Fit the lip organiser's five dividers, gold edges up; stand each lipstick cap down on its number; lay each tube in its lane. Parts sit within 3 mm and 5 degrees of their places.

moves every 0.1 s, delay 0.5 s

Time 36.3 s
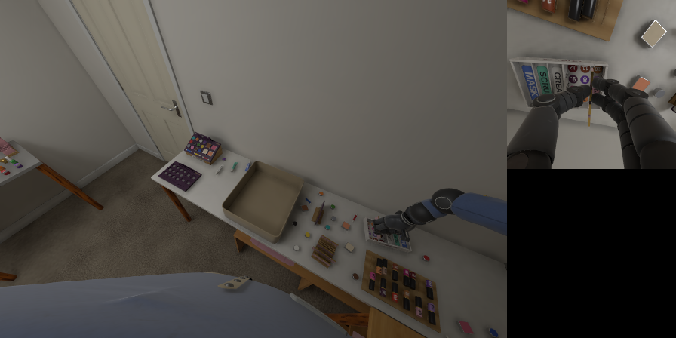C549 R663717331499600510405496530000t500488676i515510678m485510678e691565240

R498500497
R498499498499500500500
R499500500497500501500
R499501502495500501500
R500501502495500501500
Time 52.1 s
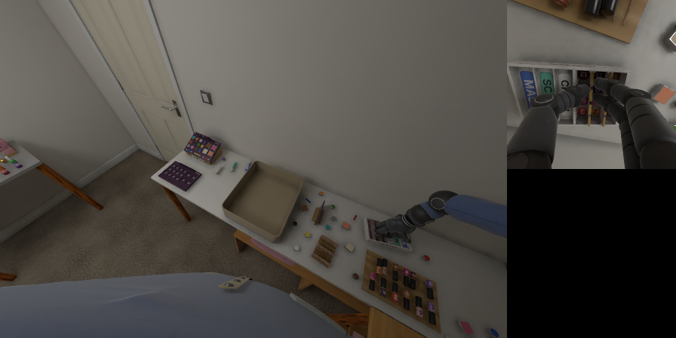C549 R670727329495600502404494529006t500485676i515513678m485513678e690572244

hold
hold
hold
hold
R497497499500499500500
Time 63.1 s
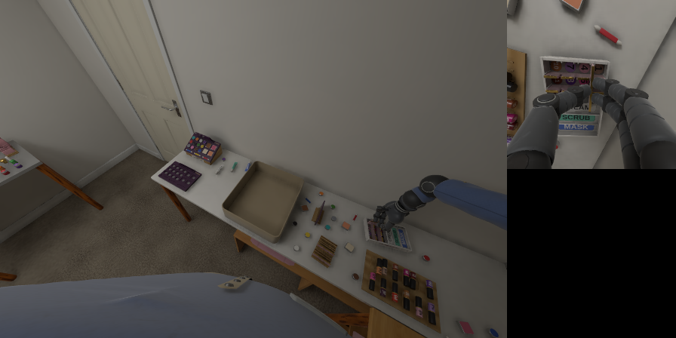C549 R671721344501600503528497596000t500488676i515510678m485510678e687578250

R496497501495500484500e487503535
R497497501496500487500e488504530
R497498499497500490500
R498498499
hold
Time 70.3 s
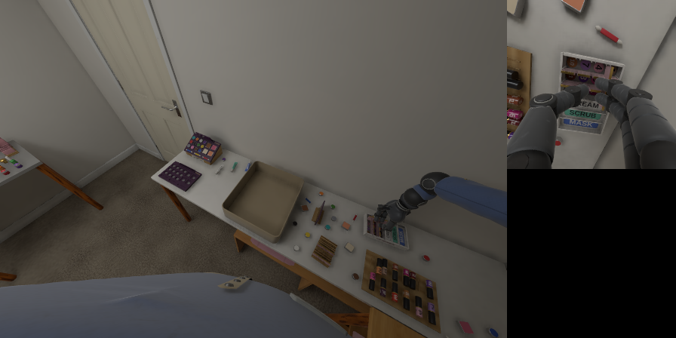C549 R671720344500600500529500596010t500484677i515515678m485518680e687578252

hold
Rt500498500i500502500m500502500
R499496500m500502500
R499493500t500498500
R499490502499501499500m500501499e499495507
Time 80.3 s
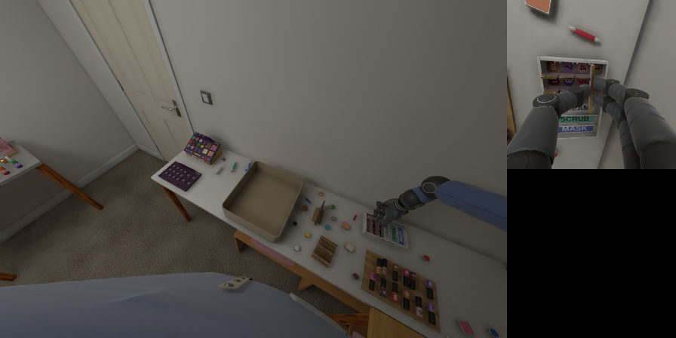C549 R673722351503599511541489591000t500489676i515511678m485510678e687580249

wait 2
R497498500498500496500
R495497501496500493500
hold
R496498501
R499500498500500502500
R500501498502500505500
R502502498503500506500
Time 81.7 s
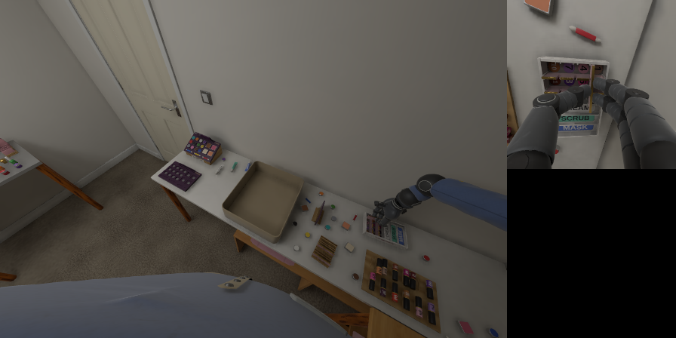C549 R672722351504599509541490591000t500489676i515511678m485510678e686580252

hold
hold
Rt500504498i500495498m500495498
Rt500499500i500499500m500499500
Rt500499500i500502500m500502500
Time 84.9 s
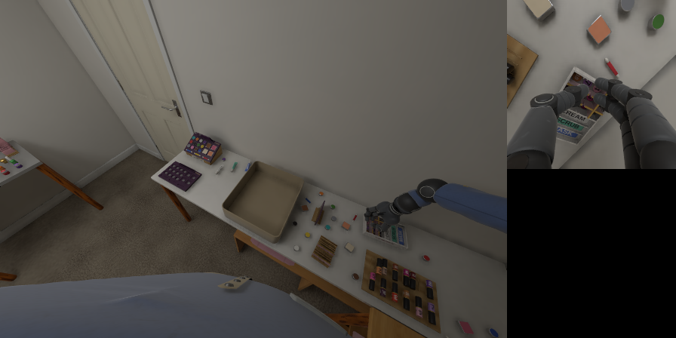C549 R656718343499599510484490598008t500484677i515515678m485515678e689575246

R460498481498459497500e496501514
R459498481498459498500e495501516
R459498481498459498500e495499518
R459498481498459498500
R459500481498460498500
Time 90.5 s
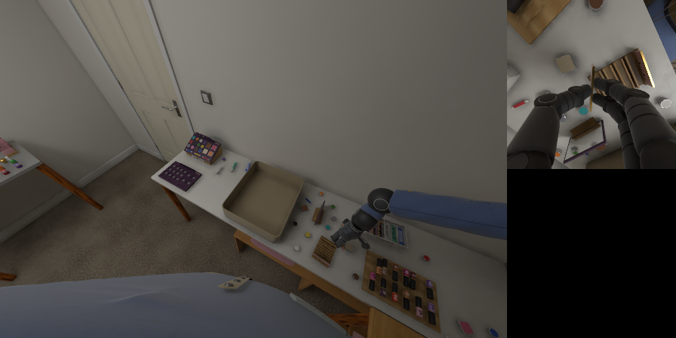C549 R610717320502600500403502475000t500490676i515511678m485511678e683574267

R536496514503541497500e503501490
R535497515503540497500e502502493
R535497515504540498500e502501493
R536497515504541497500
R536498515504541497500
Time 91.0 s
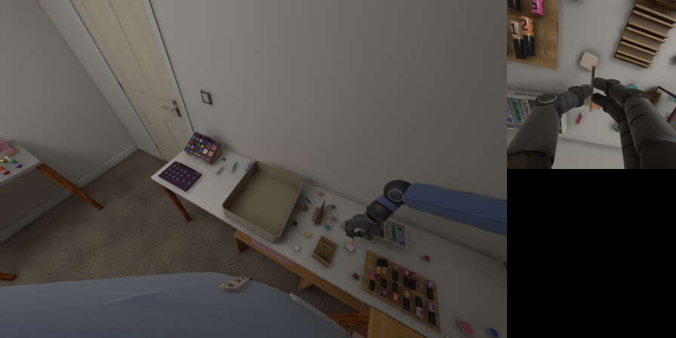C549 R629715328505600499412505546000t500490676i515511678m485511678e686572260

R534499514504540497500
R534500514505539498500e500505497
R531501513505535498500e499505500
R526501511504530498500e498505503
R517502507503521498500
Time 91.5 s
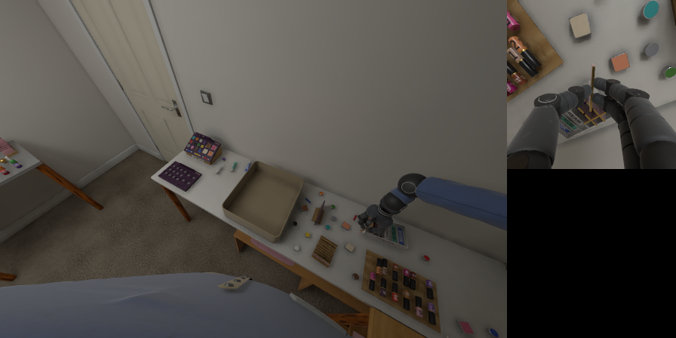C549 R649714336509600499467504594000t500490676i515511678m485511678e687573256

R509503504502511498500
R503504500501505499500
hold
R499499499
R499498500
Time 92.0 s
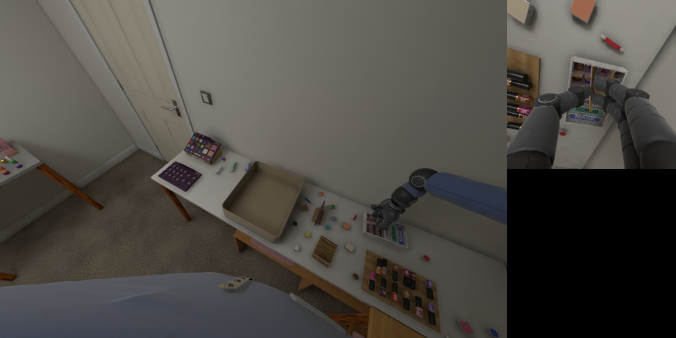C549 R666715343511599499531498595000t500490676i515511678m485511678e686575255

hold
hold
hold
hold
R498498500
hold
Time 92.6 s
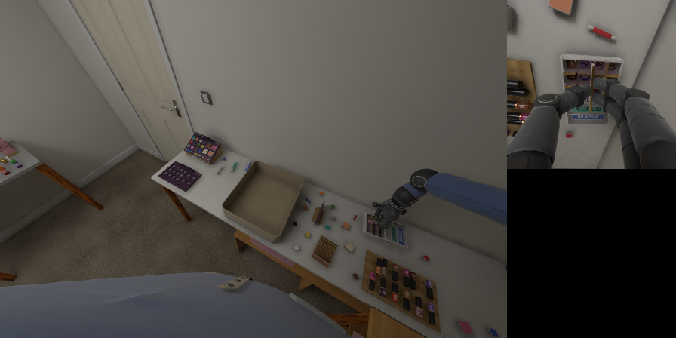C549 R669717344512599499542496591000t500490676i515511678m485511678e686576256

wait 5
R499503498500500499500t500510496m500490496
R499507498501500498500
R499508498
R499505499500500499500
R497503500
R496501501
R497500500501500502500
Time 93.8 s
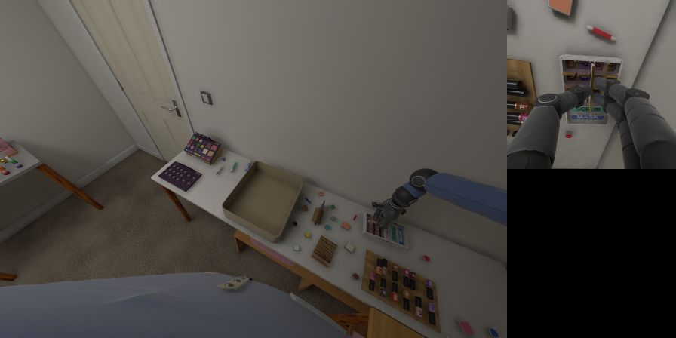C549 R669718344513599499541496591000t500490676i515511678m485511678e686577256

R500501499503500504500
R501502498503500506500
R501502498503500506500
R501502499503500505500
R500503499502500504500
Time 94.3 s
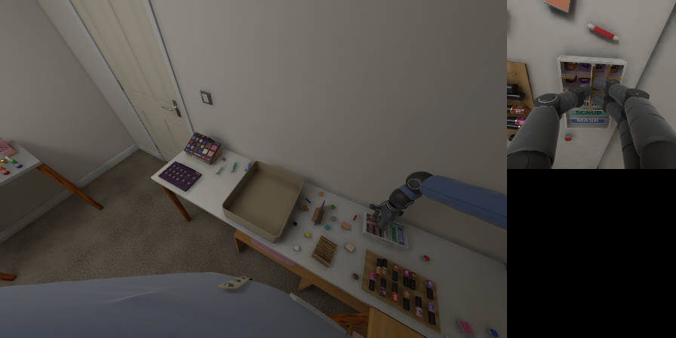C549 R668721344514599499541495591000t500489677i515511678m485511678e685579257

R499502499
R499500499
hold
hold
Rt500508497i500493497m500493497
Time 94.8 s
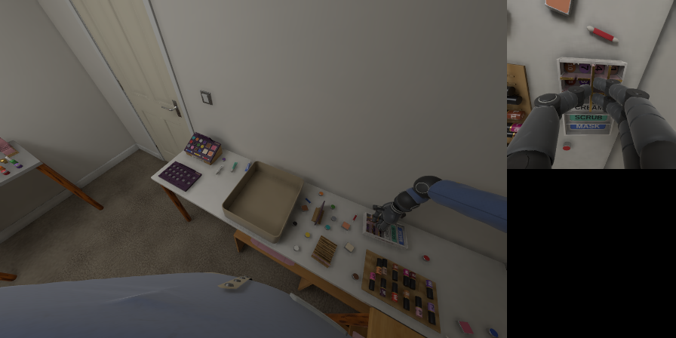C549 R669723344506600504542494591000t500489677i515511678m485511678e686579251

Rt500503499i500498499m500498499
Rt500499500i500501500m500501500
Rt500498500i500502500m500502500
Rt500497500i500503500m500503500
hold
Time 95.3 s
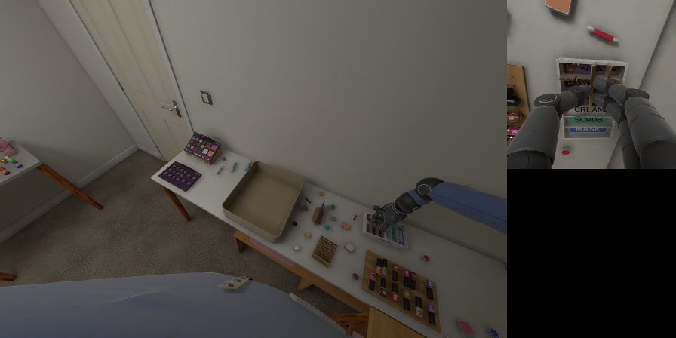C549 R669724344504600504542495591000t500489677i515511678m485511678e687580250

hold
Rt500498500
hold
hold
hold
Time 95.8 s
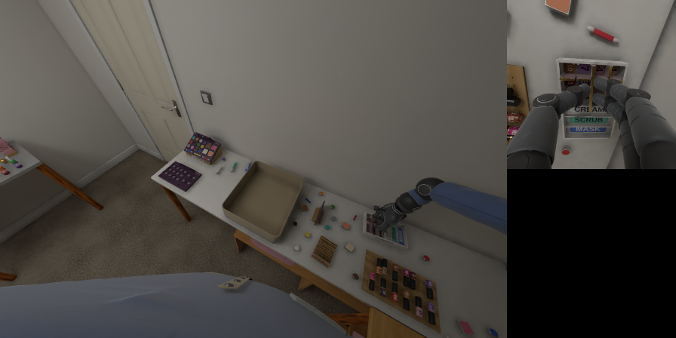C549 R669724344504600504542495591004t500487677i515513678m485513678e687580250

R499494500
R499490500
R499486499
R498486498
R498489499
R499494500
hold
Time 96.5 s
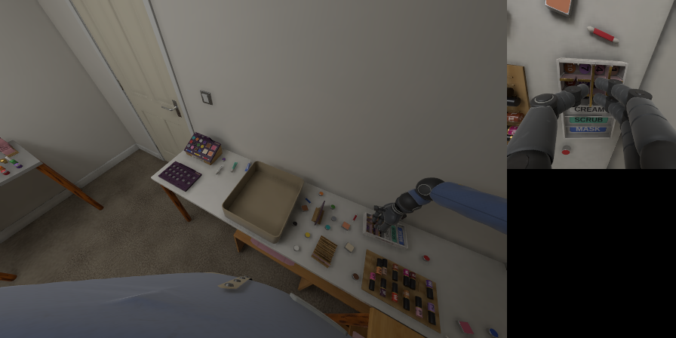C549 R669724344504600504542495591008t500484677i515515678m485515678e687579250

R499497500
hold
hold
hold
R494498497500496500500e500498502
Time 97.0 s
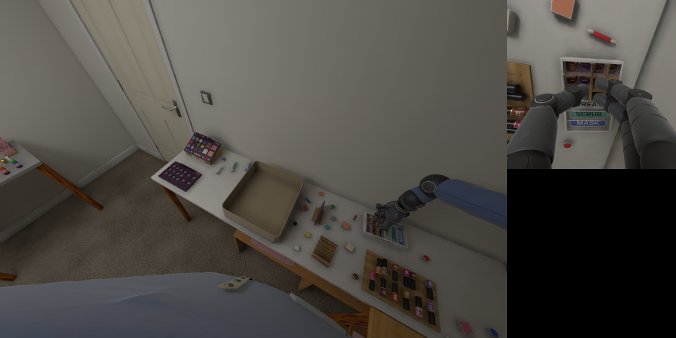C549 R669719344504600504542495591008t500484677i515515678m485515678e688577249

R487498494500489499500e500497503
R475498488499477499500
R464498482498467499500
R459497479498461499500
R457497479498460499500e500497502
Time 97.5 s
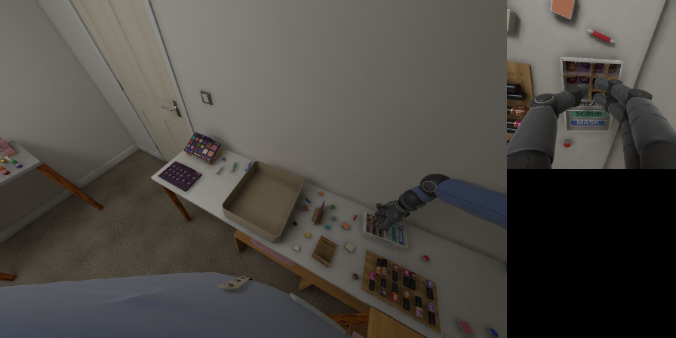C549 R669718343504600504542495591008t500484677i515515678m485515678e688577249

R457497479497459499500e500495505
R457497479497459499500e499498506
R457498479498459500500e499498505
R457498479498460500500
R457497479498460500500
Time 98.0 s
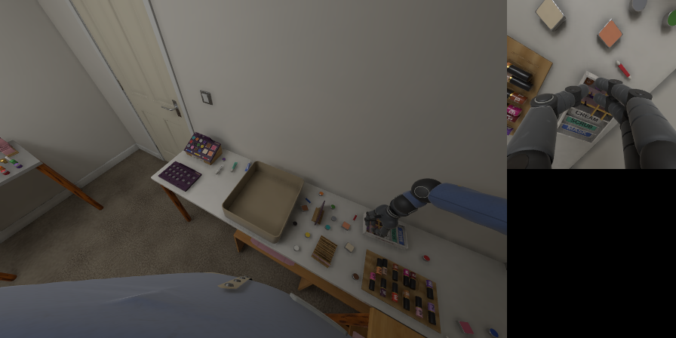C549 R654718336503600504491496600008t500484677i515515678m485515678e688575248

R458498478498460500500
R458498479498460500500e496501513
R457498479498459499500e496501516
R456498479498459500500e493503519
R457499478498459500500e493505518
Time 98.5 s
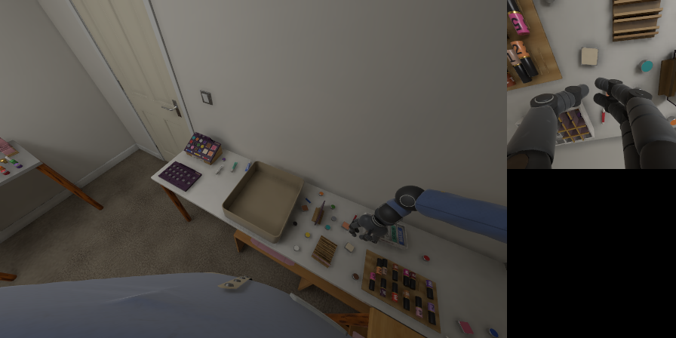C549 R632717325502600503426500567008t500484677i515515678m485515678e688573251

R457499479499459500500e491506520
R457500479499460500500e490507522
R458500479499460500500e489508523
R460501480498462500500e488510524
R466502483498468500500e490510520
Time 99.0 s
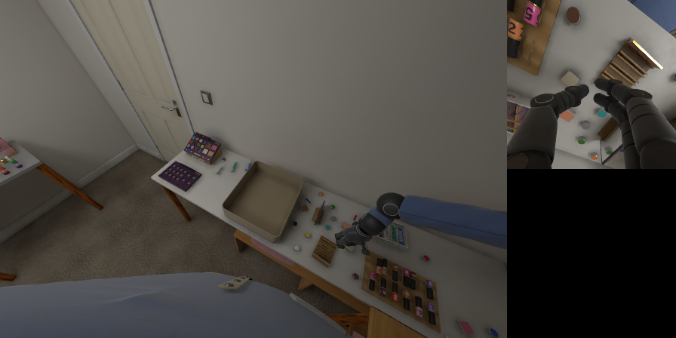C549 R610717315501600501400501500008t500484677i515515678m485515678e686575259

R474503487499476501500e491506515
R484504492500486501500e495504507
R492504496500493500500e498505501
R497503497e500504498
hold
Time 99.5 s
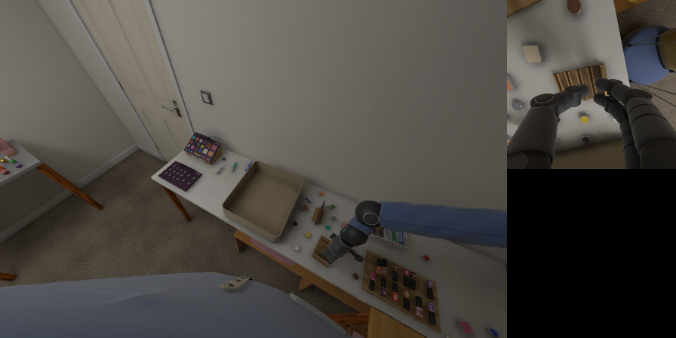C549 R589717304500600500424501434008t500484677i515515678m485515678e680579272

R499499500
hold
hold
hold
R500502500500499500500
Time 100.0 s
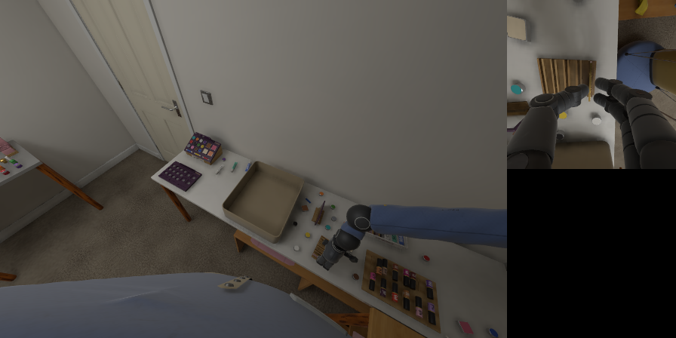C549 R584720301500600500438500421008t500484677i515515678m485515678e677582278

R501507501
R501512501500499500500
R500514500
R499513499
R499510499
R498506500
R498503499
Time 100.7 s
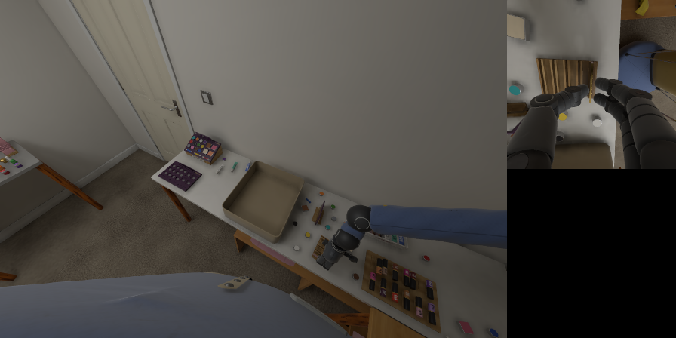C549 R584722302500600500439500421008t500484677i515515678m485515678e677582278

R498501499
hold
hold
hold
Rt500506500i500495500m500495500
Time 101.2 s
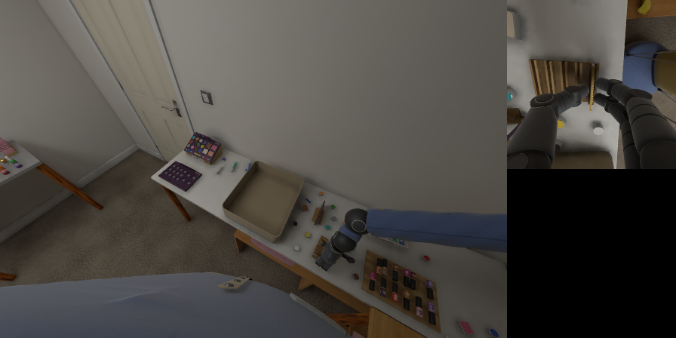C549 R584728302500600500439500421008t500484677i515515678m485515678e676587277

hold
Rt500506500i500495500m500495500
Rt500502499i500499499m500499499
Rt500506497i500496498m500496498
Rt500510495i500493497m500493497
Rt500512494i500490496m500491496
hold
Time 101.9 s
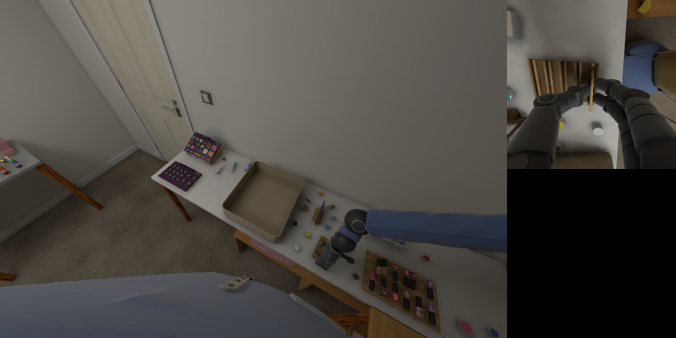C549 R584728302500600500439500421001t500488677i515512679m485512678e676587277

Rm500491496
hold
hold
R499498500
R499494500
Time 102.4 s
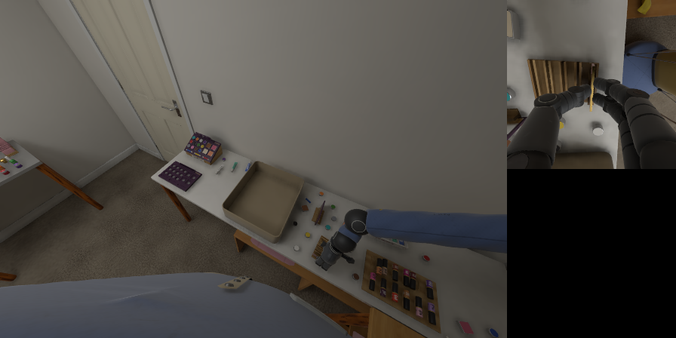C549 R584728302500600500439500421000t500490676i515511678m485511678e676587277

R499487500
R501483501500502500500
R506483502500507499500
R515485506500517499500e509486489
R526487512500528499500e513483482
R534489516500536499500
R539489517501540498500
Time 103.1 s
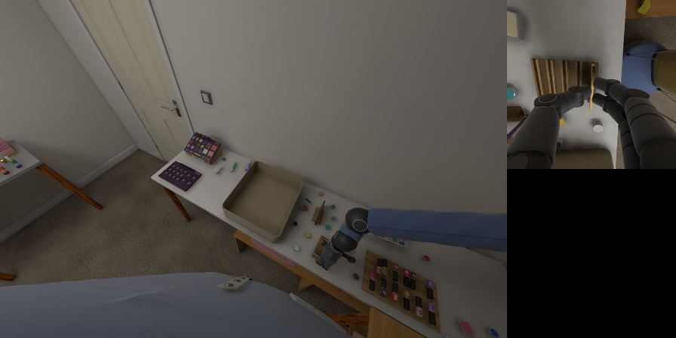C549 R584725302500600500439500421000t500490676i515511678m485511678e676586277

R539491516501541497500
R537492517501541498500e510490479
R537494517501541498500e509491481
R537494517502540497500e508492483
R538495516502540497500e507495483
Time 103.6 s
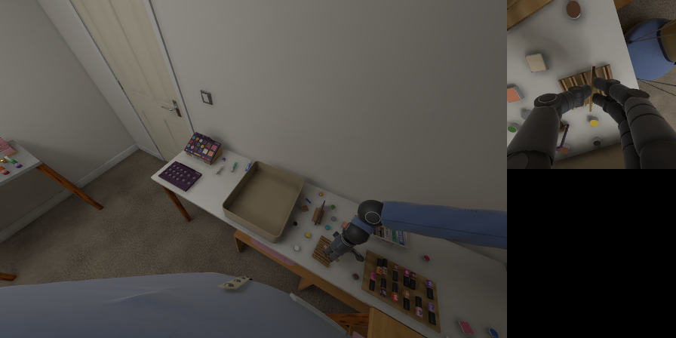C549 R597719307501600500411501454000t500490676i515511678m485511678e681579270

R539494517503541497500e507495483
R539495516503541498500e505497484
R537496516503540498500e504497488
R538497517503541497500
R538497517504540497500
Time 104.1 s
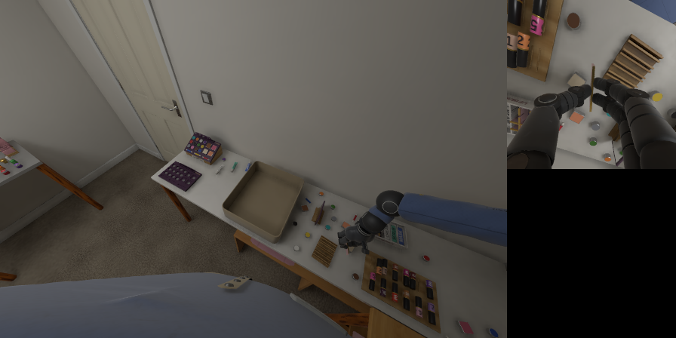C549 R617716316505600499404505526000t500490676i515511678m485511678e685574260

R538497517504540497500
R538498516504540498500e501501495
R537500516504540498500e501501497
R537500516505540497500e500503498
R533501514504536497500
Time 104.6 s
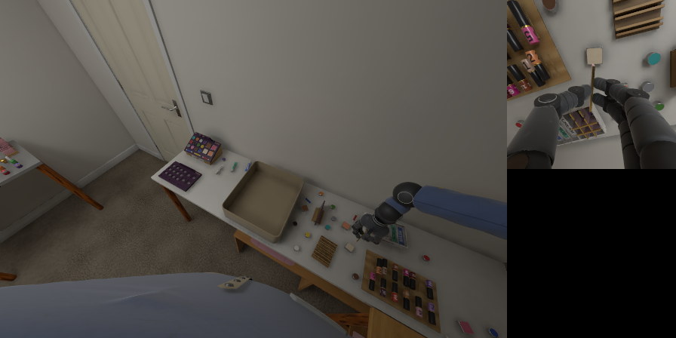C549 R638714325508600499447505585000t500490676i515511678m485511678e688572254

R528501512504530497500
R519502508503520498500
R510504504502512499500
R503504501501505499500
R500501500
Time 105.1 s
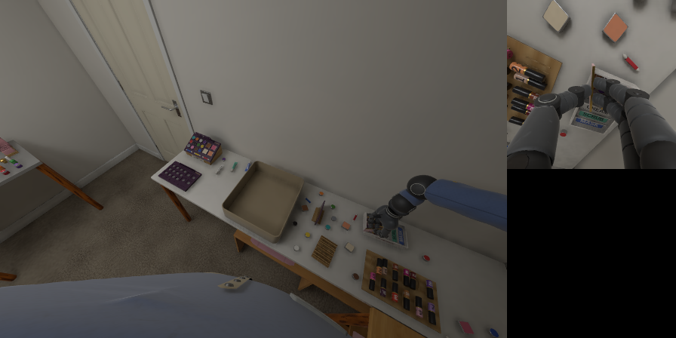C549 R658715334511599499516500599000t500490676i515511678m485511678e688573251

hold
hold
hold
hold
hold
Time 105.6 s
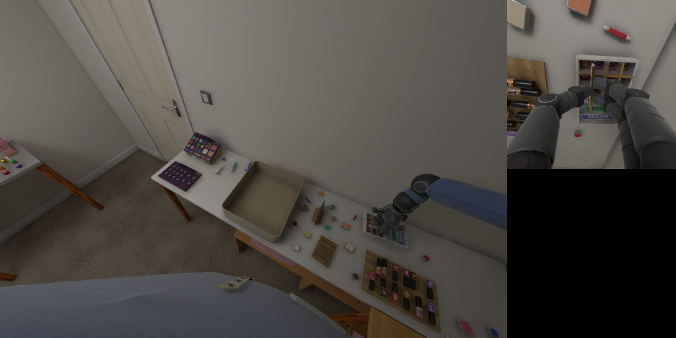C549 R666717337513599498542496591000t500490676i515511678m485511678e687576251

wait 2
R499503500500500501500
R499507500
R499508499500500501500
R499505500
R497502500
R495501501
R497501500501500502500
R500501499502500505500
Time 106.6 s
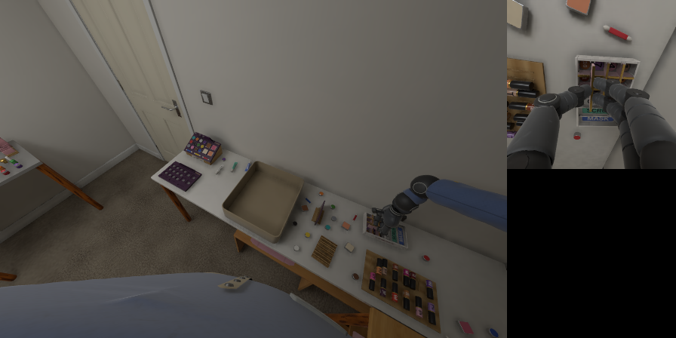C549 R666719337512599498542497591000t500490676i515511678m485511678e687576251

R501501498503500506500
R501502498503500506500e503499489
R501503498503500505500
R500503499502500504500
hold
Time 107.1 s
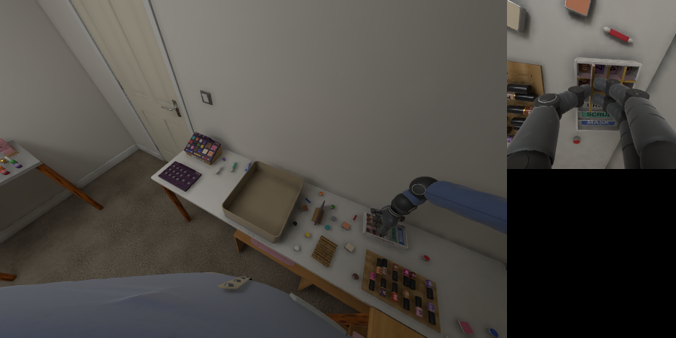C549 R665721337509600499542497591000t500490676i515511678m485511677e687578252

hold
R499499500
hold
hold
Rt500508497i500492497m500493498
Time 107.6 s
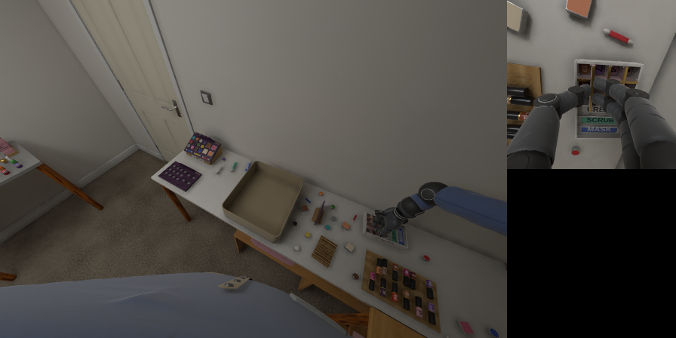C549 R666724337501600503542497591000t500490676i515511678m485511677e688577246

Rt500503499i500497499m500498499
R498498499t500499500i500501500m500501500
Rt500498500i500502500m500502500
Rt500497500i500503500m500503500
hold
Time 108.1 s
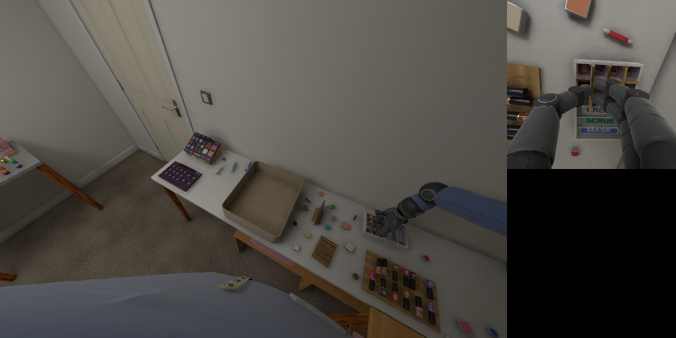C549 R666724337501600503542497591000t500490676i515511678m485511677e688578246

Rm500501500
Rt500498500
hold
hold
R499498499
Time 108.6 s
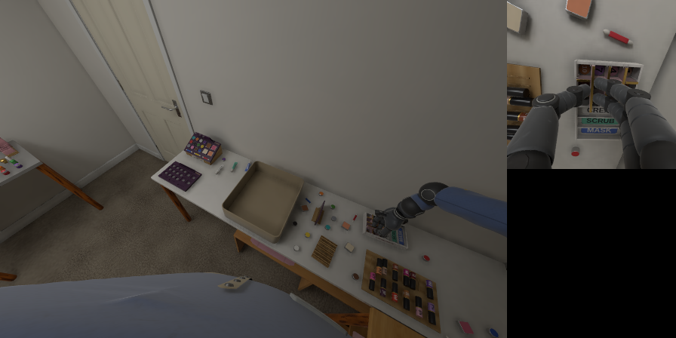C549 R666724337501600503542497591005t500487677i515514678m485514678e688578246

R499495499
R499491499
R499486500
R499485500
R498488500
R498494499
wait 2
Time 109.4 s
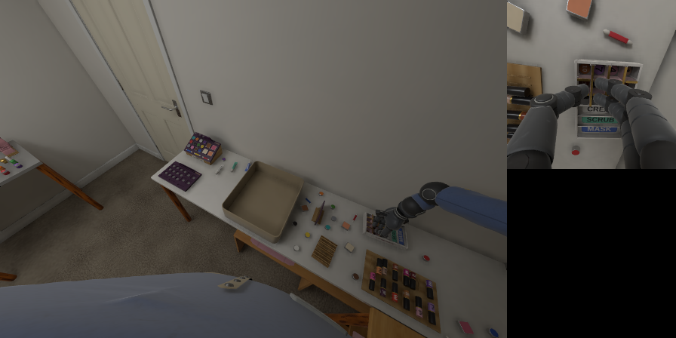C549 R666722337501600503542497591008t500484677i515515678m485514678e688577245

R499498500
hold
hold
hold
R498498496501502499500t500494500i500506500m500506500
R497499490503505499500
